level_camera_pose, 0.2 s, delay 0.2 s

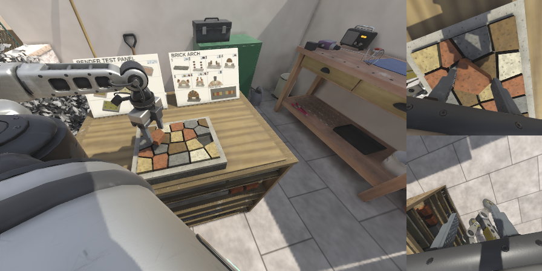R 489 287 -68, 0 100 -1, 13 -1 -99, 58. L -179 361 352, 0 100 0, 31 0 95, 63. Base. Head 37 47. Camera 495, 0 73 68, 100 0 0
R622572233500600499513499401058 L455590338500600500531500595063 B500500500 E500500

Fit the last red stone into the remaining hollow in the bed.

L484592343500600500562500579053
